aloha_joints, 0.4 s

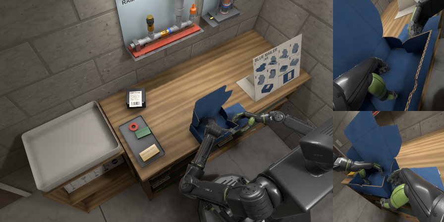R joints -11 42 -14 114 86 -33 18, 372 -126 832, -5 89 -46, 100 5 0, 53, tips 15 13 124, 20 80 125, 4 83 125, -12 82 122, -27 84 109. L joints 37 24 -57 105 30 -69 24, 453 11 797, 1 -1 -100, -79 61 -1, 66, tips 14 -3 124, 21 -84 125, 4 -83 125, -13 -85 122, -27 -88 109. Torso joints 408. Base. Camera 98 551 1990, 43 -28 -86, -53 -85 0
[0.639, 0.418, -0.994, 1.824, 0.523, -1.199, 0.414, 0.68, 0.014, -0.003, 0.124, 0.021, -0.084, 0.125, 0.004, -0.083, 0.125, -0.013, -0.085, 0.122, -0.027, -0.088, 0.109, -0.198, 0.732, -0.240, 1.997, 1.503, -0.583, 0.306, 0.55, 0.015, 0.013, 0.124, 0.020, 0.080, 0.125, 0.004, 0.083, 0.125, -0.012, 0.082, 0.122, -0.027, 0.084, 0.109, 0.408, 0.000, 0.000, 0.000]

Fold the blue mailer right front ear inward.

[0.610, 0.423, -1.008, 1.793, 0.504, -1.159, 0.407, 0.53, 0.015, -0.012, 0.124, 0.021, -0.082, 0.125, 0.004, -0.083, 0.126, -0.013, -0.087, 0.121, -0.027, -0.088, 0.109, -0.155, 0.688, -0.302, 2.005, 1.401, -0.578, 0.375, 0.35, 0.016, 0.025, 0.124, 0.020, 0.073, 0.125, 0.004, 0.077, 0.125, -0.012, 0.073, 0.122, -0.027, 0.075, 0.109, 0.407, 0.000, 0.000, 0.001]
